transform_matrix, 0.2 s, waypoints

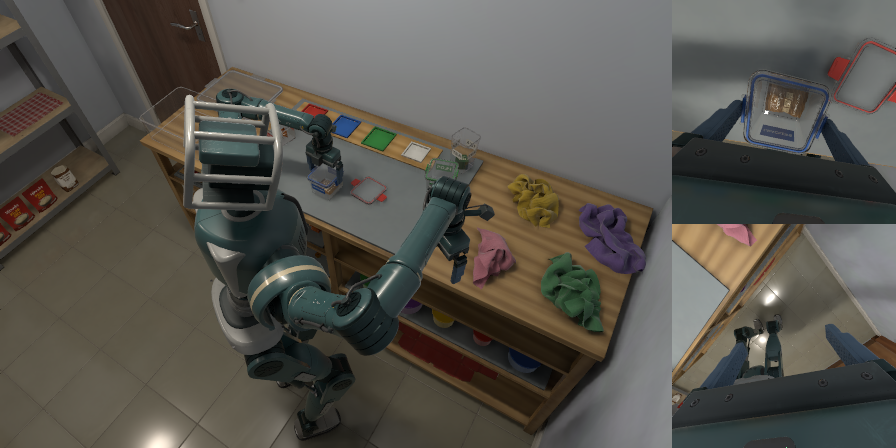R 384 -289 368, 0 0 -100, 0 -100 0, 110. L 347 341 95, -1 3 -100, 50 -87 -4, 110. Base. Camera -6 -768 1254, 20 60 -78, 91 -41 -9
right matrix: 1.000 0.000 0.000 0.384 0.000 -1.000 0.000 -0.289 0.000 0.000 -1.000 0.368; gripper: 0.110
left matrix: 0.867 0.497 -0.014 0.347 0.498 -0.867 0.033 0.341 0.004 -0.036 -0.999 0.095; gripper: 0.110
base: 0.000 0.000 0.000

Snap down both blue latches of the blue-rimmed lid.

left matrix: 0.867 0.498 -0.011 0.346 0.498 -0.867 0.025 0.343 0.003 -0.028 -1.000 0.083; gripper: 0.070
